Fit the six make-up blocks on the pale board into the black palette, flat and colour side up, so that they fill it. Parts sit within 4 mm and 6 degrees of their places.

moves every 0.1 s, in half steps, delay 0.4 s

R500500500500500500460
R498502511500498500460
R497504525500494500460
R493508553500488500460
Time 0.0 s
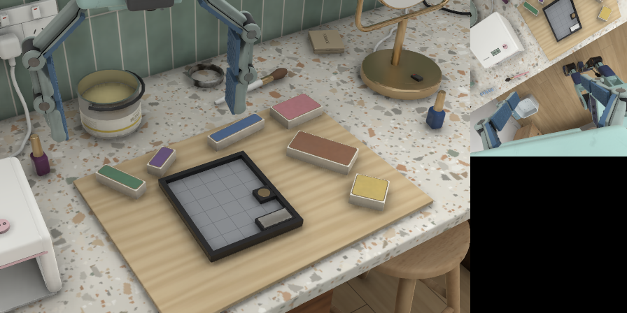C540 R486585361499600500596501529138e568501332

R489514580500482500460
R486524604500476500465
R485532614500472500500
R484540618500468500500
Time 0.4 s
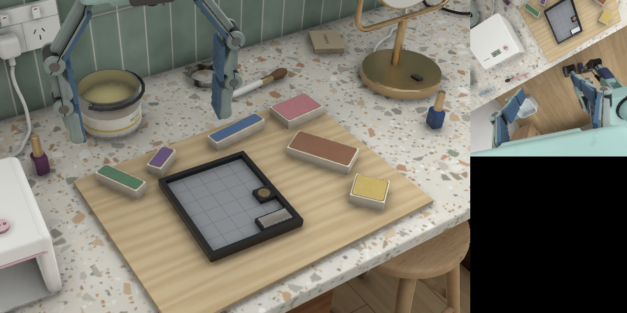C540 R485586369499600500593501536093e566502334

R483546617500468500500
R485556614500468502500
R485564608502468502500
R487572597502468502500
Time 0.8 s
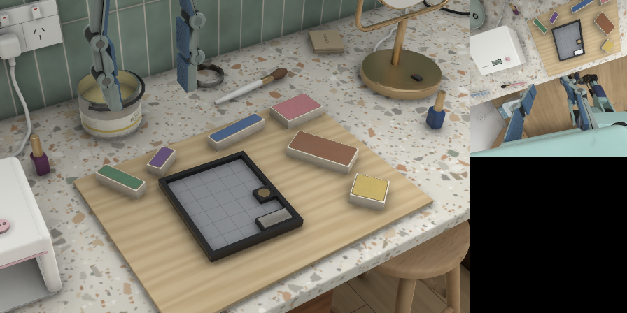C540 R482593391500600500585500553066e555507345

R488582591502470502500
R489594587502468502500
R488600574500468500500
R490608564500470500500
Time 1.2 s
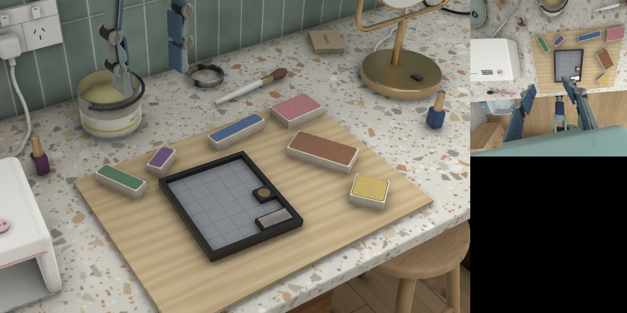C540 R479609417500600499567500574066e545518361

R491612553502472502500
R493606541502478502500
R494594528502484502500
R496578519502490502500
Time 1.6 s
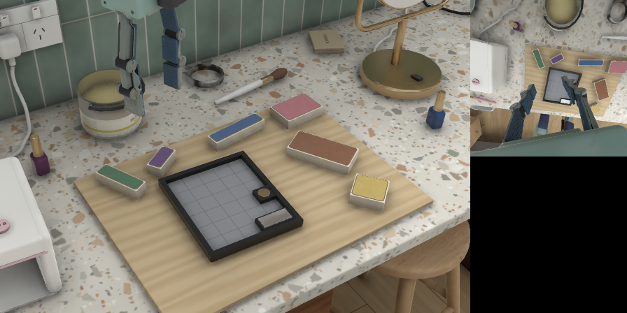C540 R477628432501600499551501586066e538533375

R497558513500494502500
R497538507
R498522502
R500508500
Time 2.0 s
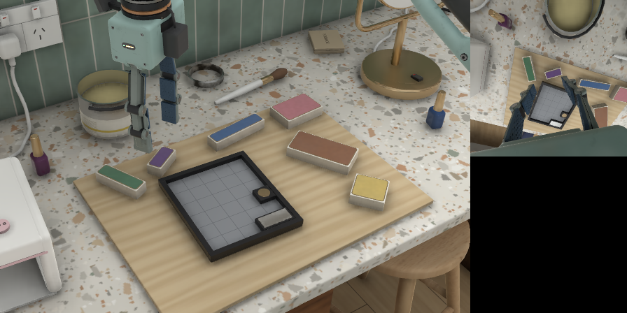C540 R476650439501600499539500592066e534546383

hold
hold
R500500500
hold
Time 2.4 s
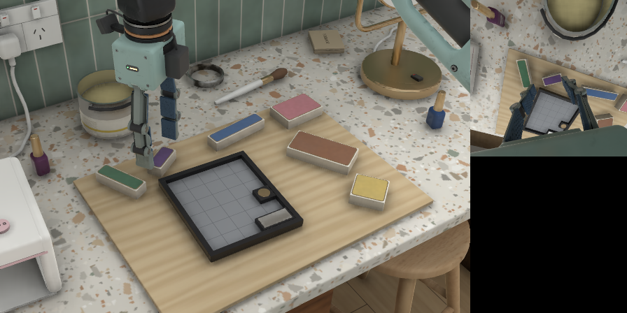C540 R475655440500600499538500592066e533549385

hold
R501508506502500500500
R501514514
R501516514
R502516510
R501516504
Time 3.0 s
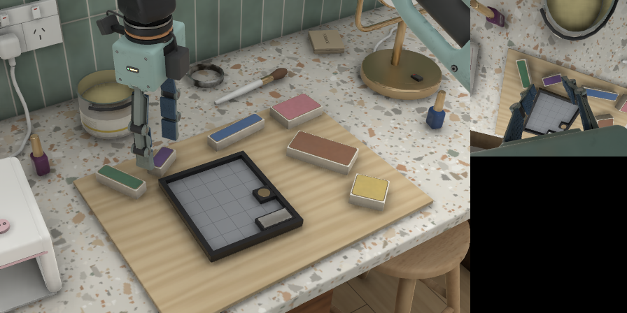C540 R476655440500600500538500592066e533550385

R500518502500500500480
R500512500
R500506500
hold
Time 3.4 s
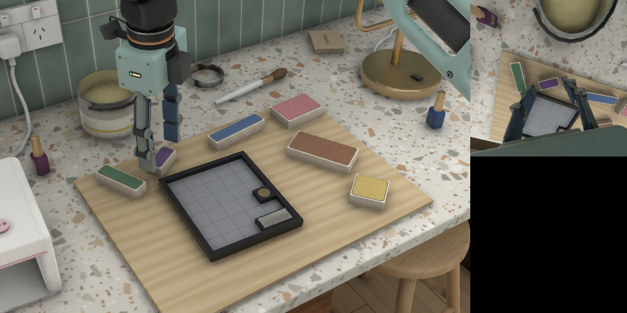C540 R476659443500600500538500592066e533553386

hold
hold
R500482500500500500494
R500464500
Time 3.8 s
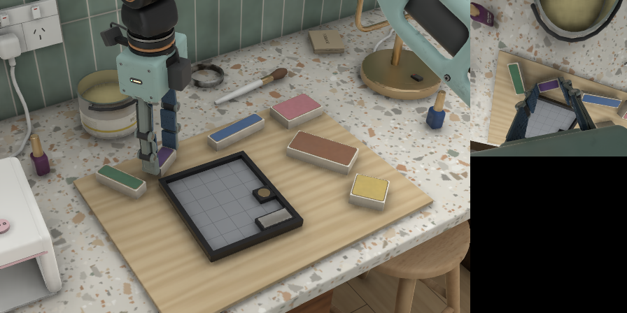C540 R476661443500600500538500592050e532554387

R502456498
R509462494500504500500
R531476481500514500500
R554486467500526500500
R574494455500536500500
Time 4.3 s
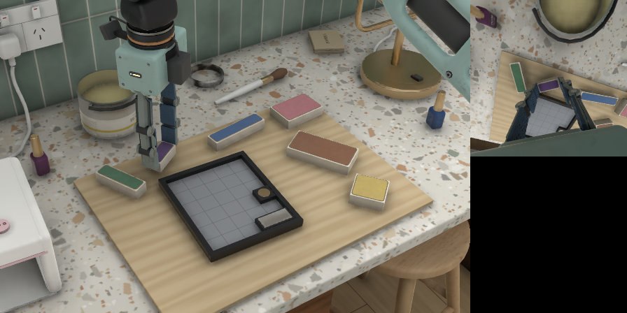C540 R476656443500600501538499592050e534550385

R584498446500540500500
R590498443498542498500
R589498441498544498500
R584502444498540498500
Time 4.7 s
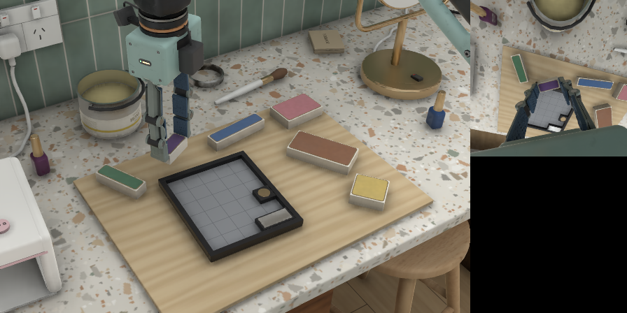C540 R487651436500600501554499584050e539537380

R575502450500536498500
R557508463500528498500
R537514475498518498500
R520520489498510498500
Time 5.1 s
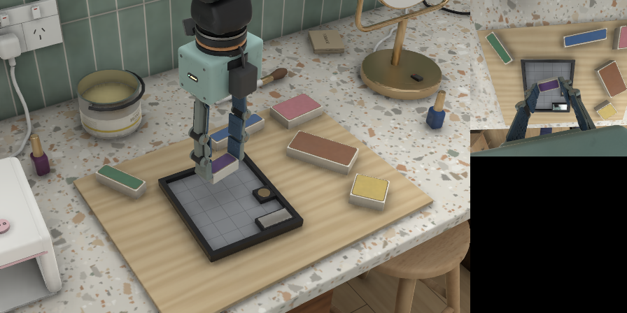C540 R506651424499600501578500562050e548523372

R506518499
R500514498
R498508498
R500504500
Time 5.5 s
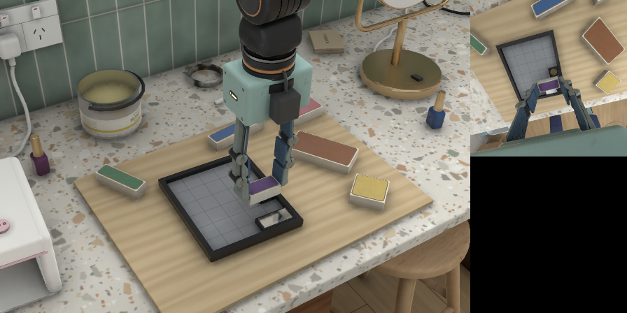C540 R515653418500600501587500550050e551520369

hold
hold
hold
hold
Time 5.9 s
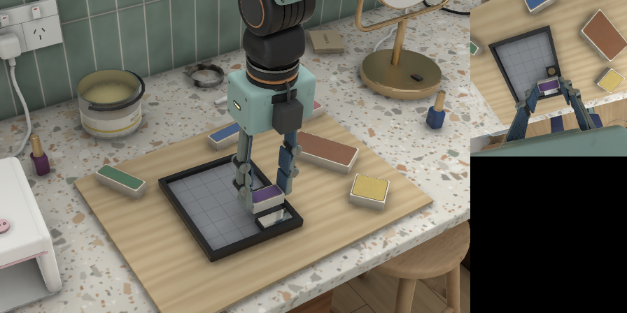C540 R515656418500600500587500549050e550521370

hold
R500502500
R500506502
R500510502
R500512500
R502510500
R504510499
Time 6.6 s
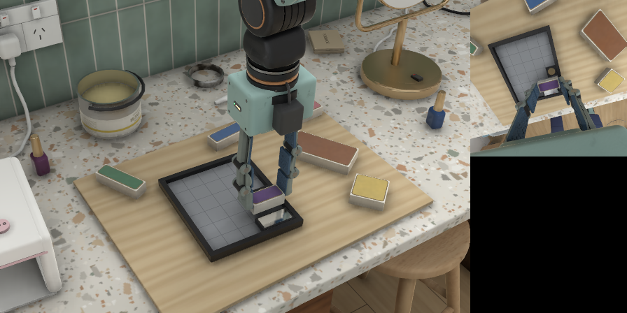C540 R515656418500600500587500549050e550521370

R504508499
hold
hold
R500500500500500498510
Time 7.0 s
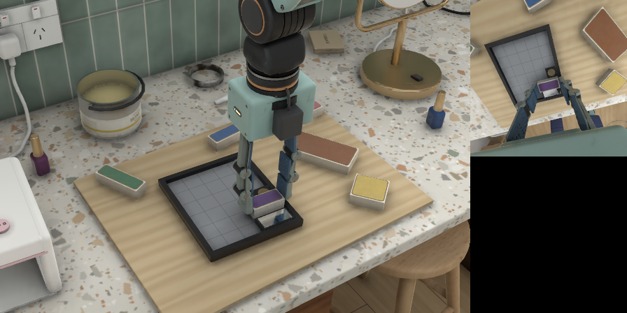C540 R516658418500600500587500549050e549522371

R500500500500500498508
hold
hold
hold
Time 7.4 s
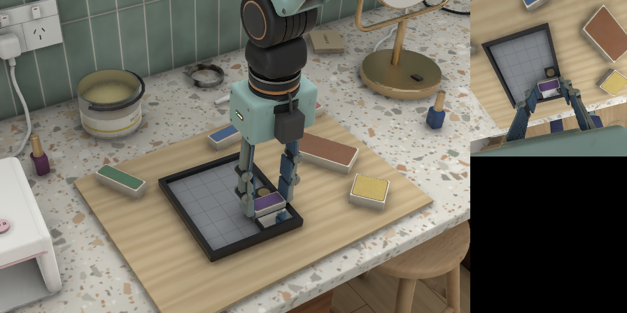C540 R516659418500600500587500549050e549523371

R500490500
R500478500500500500508
R511474502500506500500
R523478503500514500500
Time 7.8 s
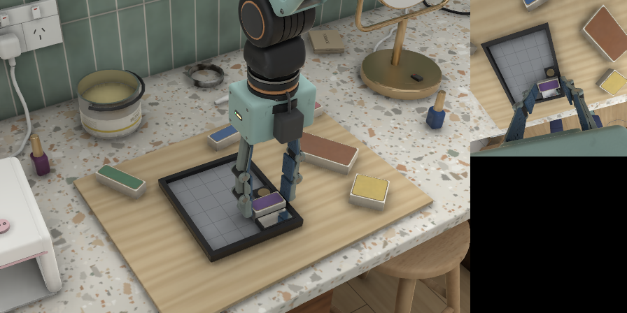C540 R516659418501600500587499549058e548523371

R547486508500530500500
R571492513500546502500
R586498516500554502500
R592500516500560500500e520490498
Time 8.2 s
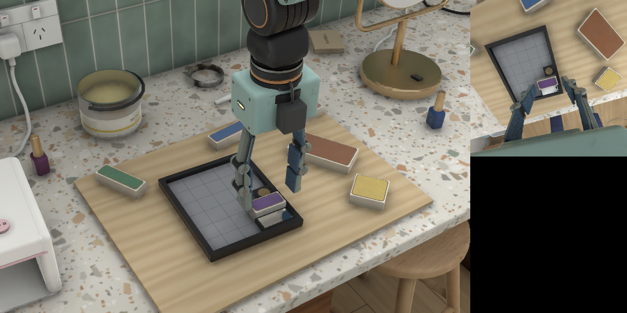C540 R518654418501600500589499545066e551520369

R590502517500560498500
R584504516502556500500
R571508513502544500500
R553512509500534500500
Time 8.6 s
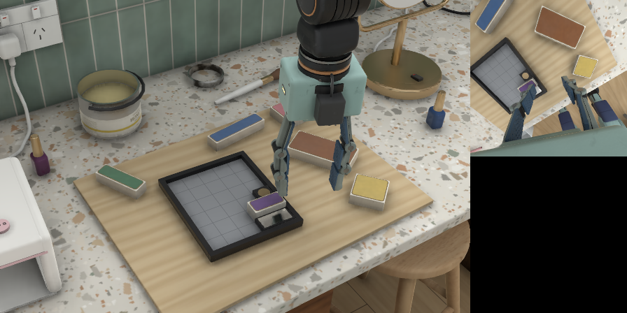C540 R536654421500600500600500507066e557517368

R530512506500520498500
R513508501
hold
R500500500500500500500
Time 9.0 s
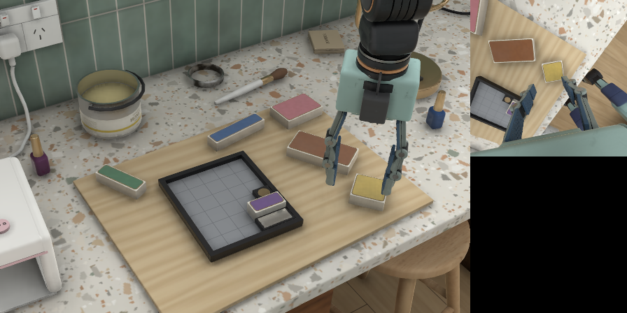C540 R552656425499600501595501470066e561516370

R500500500
hold
hold
R502508500
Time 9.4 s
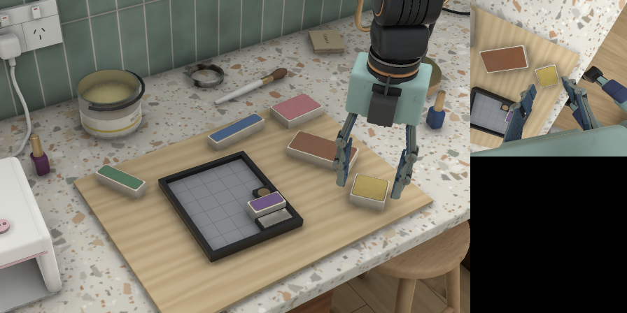C540 R553656425500600501595500469066e560517371

R502518502
R502522502
R500518502500500500480
R500512500
R500506500
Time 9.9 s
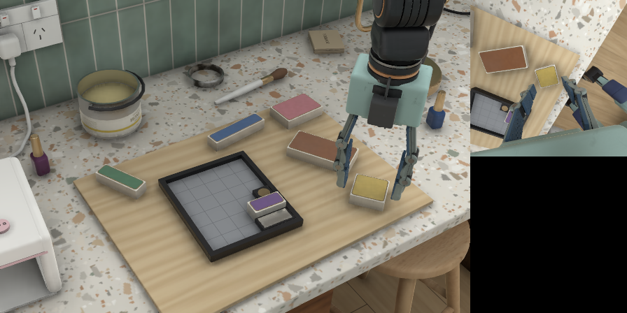C540 R553659425500600501595500469066e560518372

hold
hold
hold
R500482500500500500494
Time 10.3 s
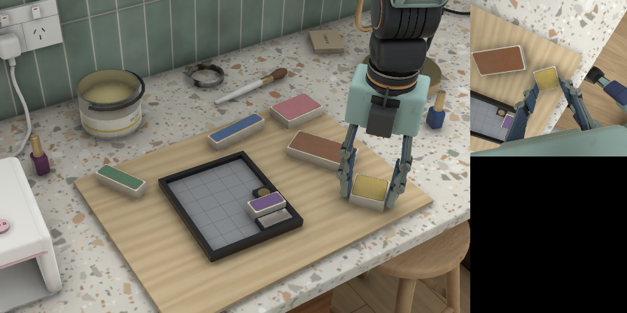C540 R553661425500600501595500469050e560519374

R500462500
R497456497500498500500
R488462494500494500500
R466476485500482500500
R439488475500468500500
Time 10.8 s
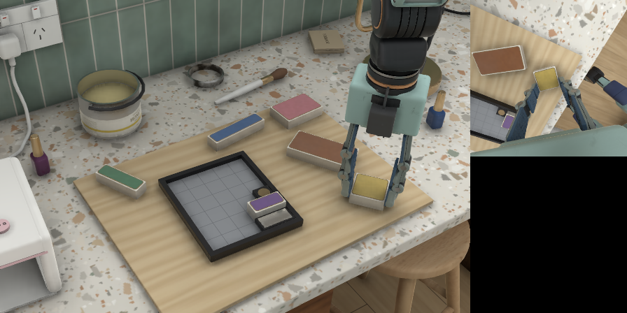C540 R554658425500600501595500469050e561517372

R414496466500456500500
R403498460500448500500
R398500457500446500500
R396500458498446500500
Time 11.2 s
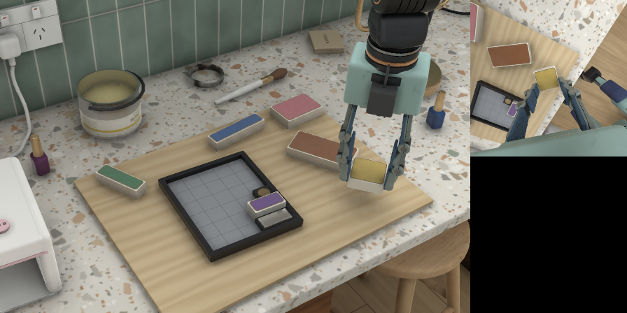C540 R548651422500600501598501479050e560514366

R401500461498448500500
R412500464500454502500
R434504472500466502500
R455506481500478502500
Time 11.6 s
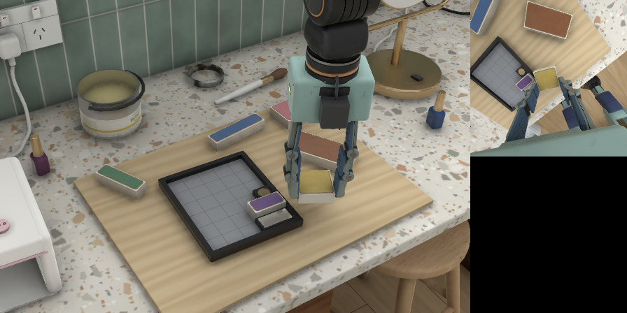C540 R527651413500600501598500517050e553515362

R477510491498488502500
R493512497
R500510500500500500500
hold
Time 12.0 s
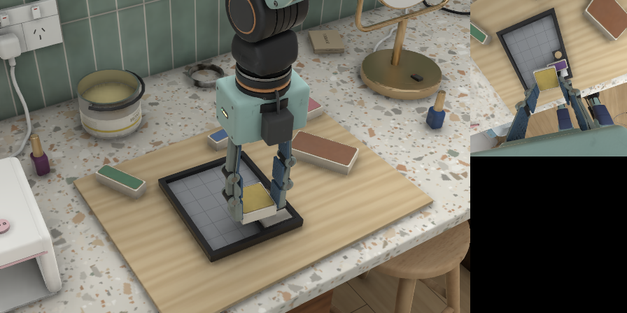C540 R510652406500600501589499546050e548517361

hold
R502500502
hold
hold
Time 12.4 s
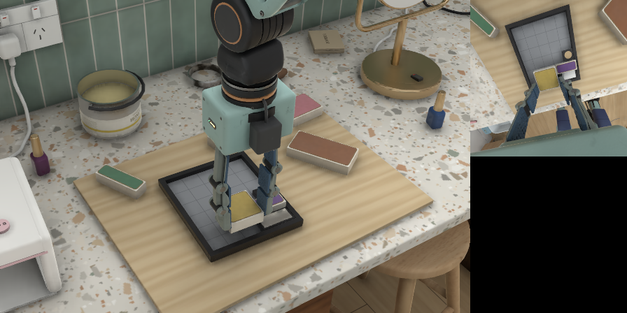C540 R508654405500600500587500550050e547518362

hold
hold
R498502498
R498506498
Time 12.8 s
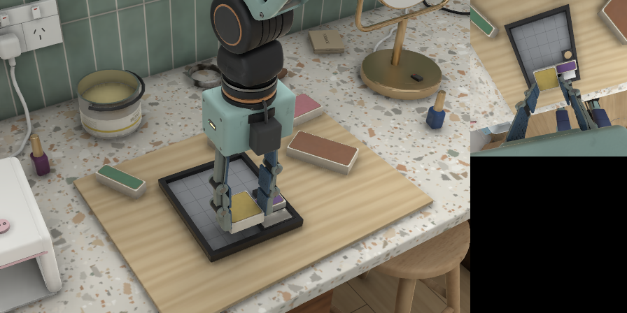C540 R508654406500600500587500549050e547518362

R500510500
R500510500
R500512500
R500512500
R500512500
R502510500
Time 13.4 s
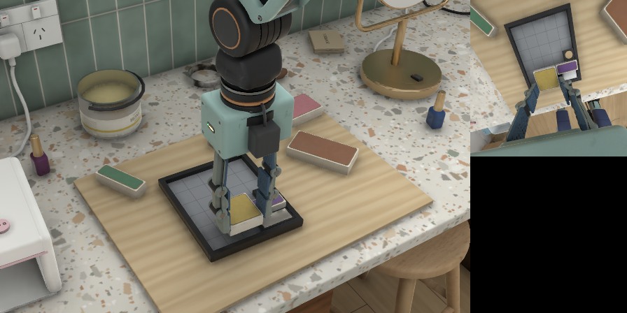C540 R508655405500600500587500549050e546519363

R502510500
R504510499
hold
hold
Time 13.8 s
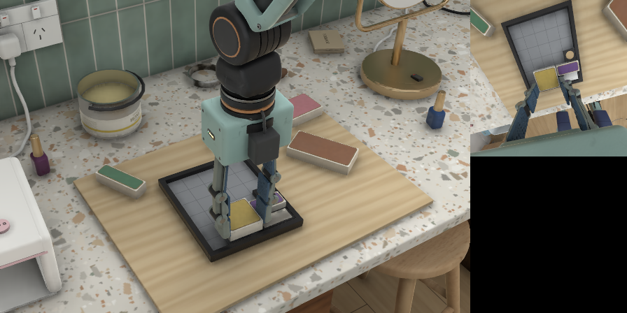C540 R508658405500600500587500549050e545520364

R500500500
hold
hold
hold
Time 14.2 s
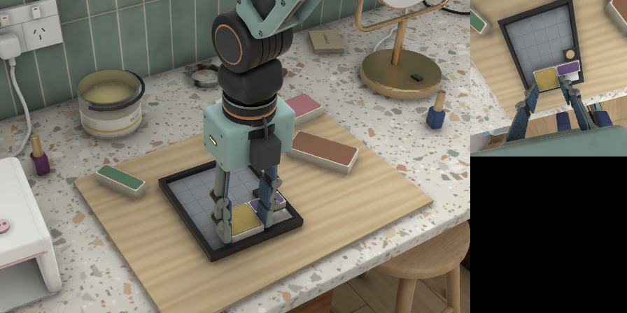C540 R508659405500600500587500550050e545521365

hold
hold
R500500500500500500510
R500500500500500500508
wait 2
R500494500
R500482500
R502474508500500500534
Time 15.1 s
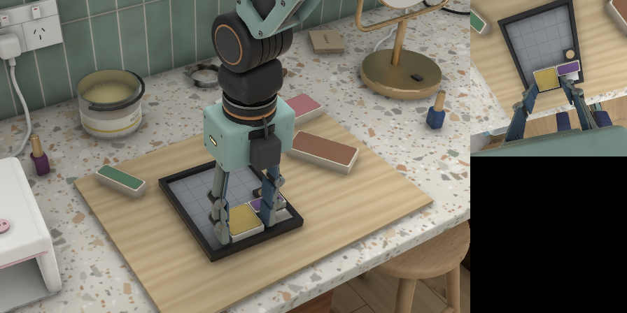C540 R508659405500600500587500550058e545521365

R507476523500498500500
R515482550
R525492583500496500500
R532498606500494500500
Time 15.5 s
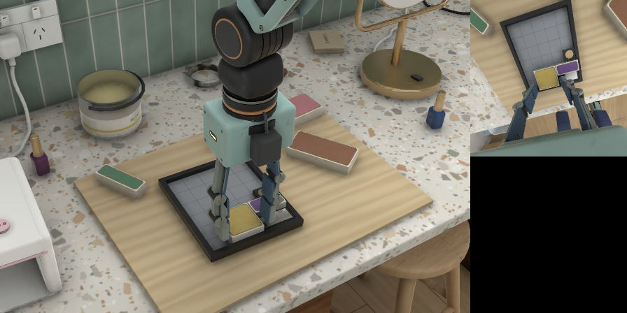C540 R508656406500600501587500550058e546519363

R536500615500494500500
R536500617500494500500
R535500617
R535500621502496500500
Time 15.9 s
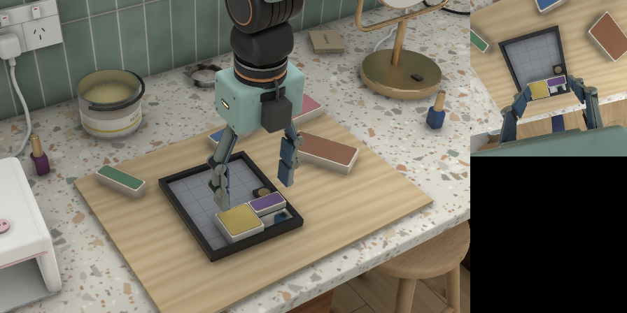C540 R513654422500600500585500552092e550522371

R535500619502494500500
R536502613502494502500
R533506611502494502500
R527512594
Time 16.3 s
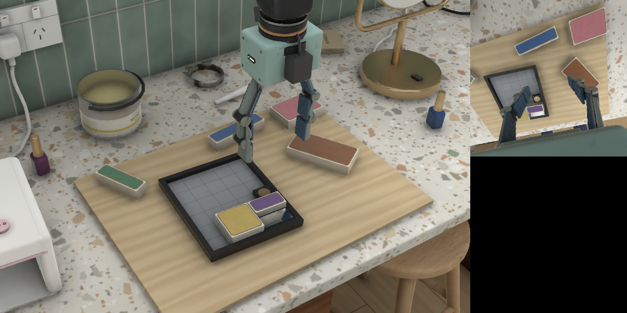C540 R522653452500600500583500556092e553532385

R520516571502498500500
R513514548502498500500
R505508523
R502504508
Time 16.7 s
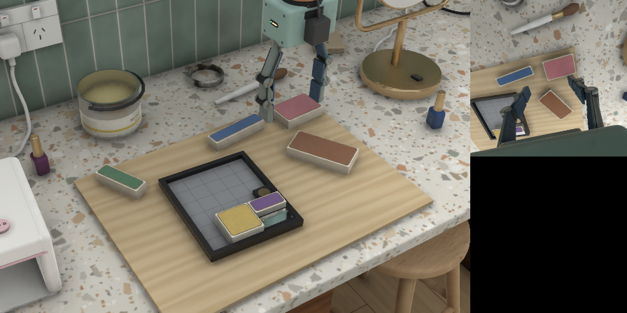C540 R529655474500600500581500559092e557547398

hold
hold
hold
hold
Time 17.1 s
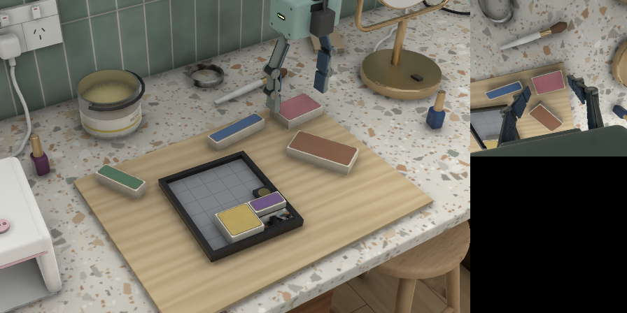C540 R530657479500600500580500560092e558554402

hold
R498508498
R498516498502498502500
R498520500
R500514500500500500480
R500510500
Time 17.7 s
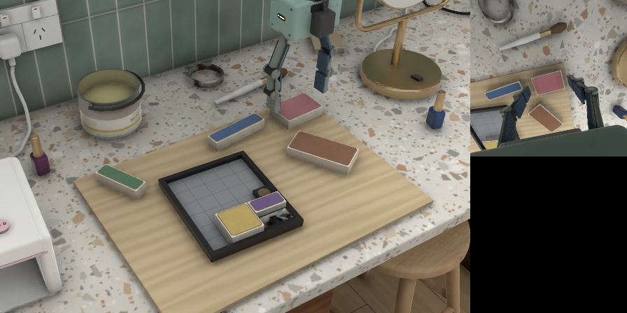C540 R530657479500600500580500559092e558554402

R500506500
R500504500
hold
hold
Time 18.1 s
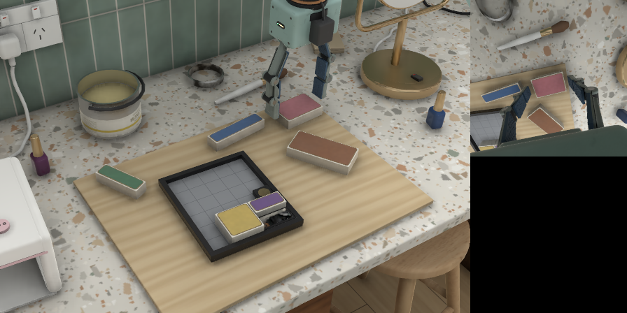C540 R530660479500600501580500560087e558555402

R500484500500500500494
R500464498
R499454496
R495462487
R482476465500502500500
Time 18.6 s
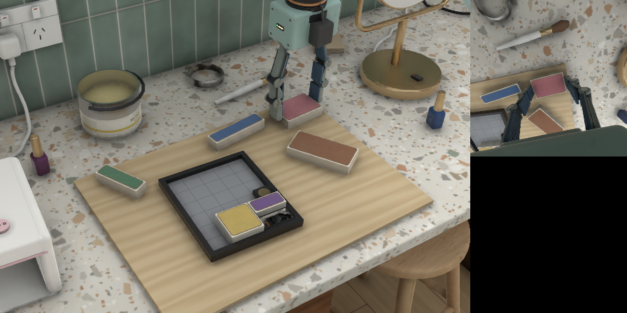C540 R530661479500600501580500560076e558555402

R470486439500504500500
R458494415500504498500
R451498402498506498500
R448500397498506500500
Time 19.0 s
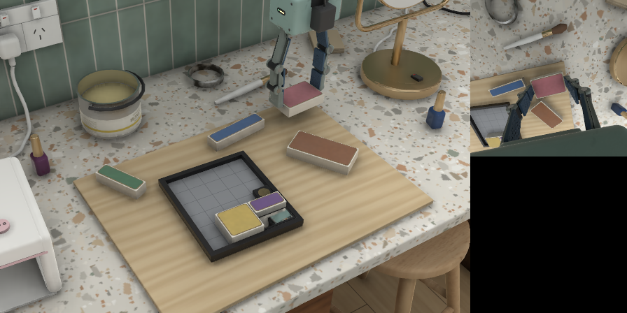C540 R529652476500600501580500560076e558547398

R450500396500506500500
R450500394498506500500
R450498396498506500500
R454500406498506500500
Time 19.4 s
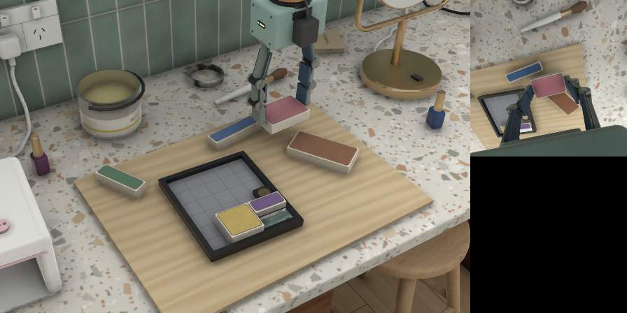C540 R518651455500600502583499556076e552535387

R457500411498506498500
R469504435500504498500
R478506458500502500500
R489510478
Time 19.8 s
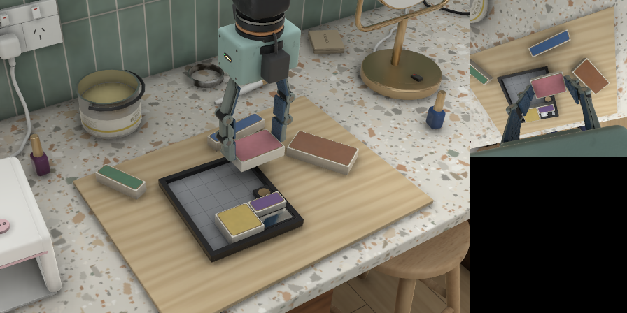C540 R508652432499600502585500552076e547526375

R496512493
R500510500
R500506500
hold
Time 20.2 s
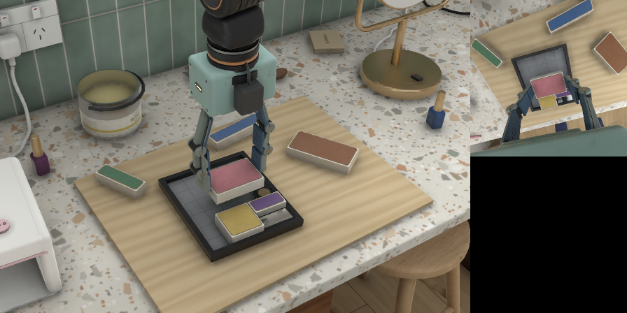C540 R503652422500600502586499550076e544524370

R500500500
hold
hold
hold
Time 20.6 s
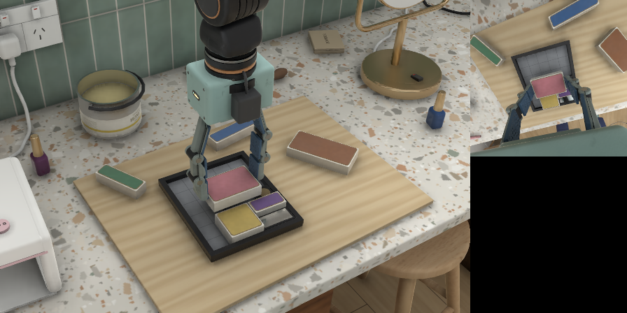C540 R502655421500600501587499550076e544525371

hold
R498498502498502500500
R497500503
R498506502
R500510502
R500510500
R500510500
R502512500
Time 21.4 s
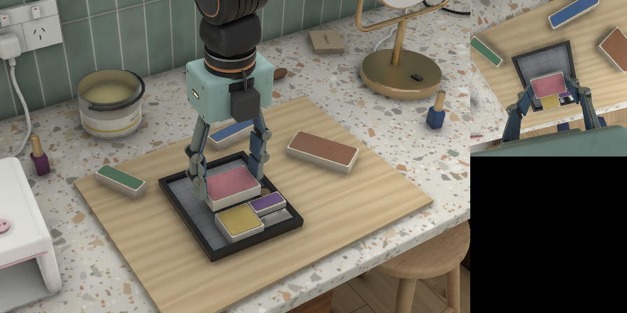C540 R502655422500600500587500549076e544526372

R502512500
R502510498
R502508498
R502506500
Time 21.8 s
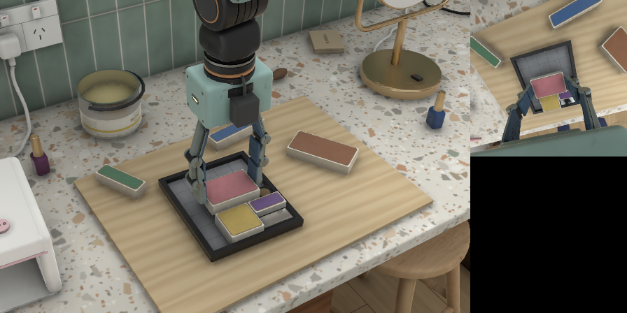C540 R502657422500600500587500549076e543527373

hold
hold
R500500500500500500510
R500500500500500500508
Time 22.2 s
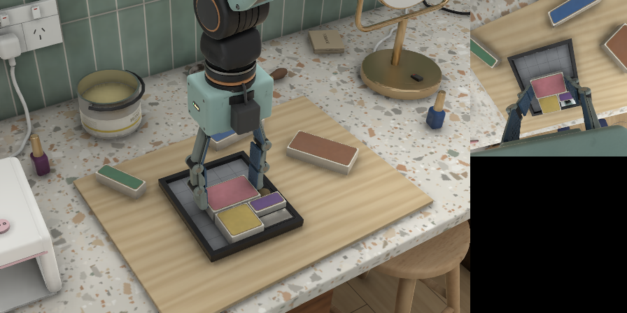C540 R502659422500600500587500549076e543528373

hold
hold
R500498500
R500488500
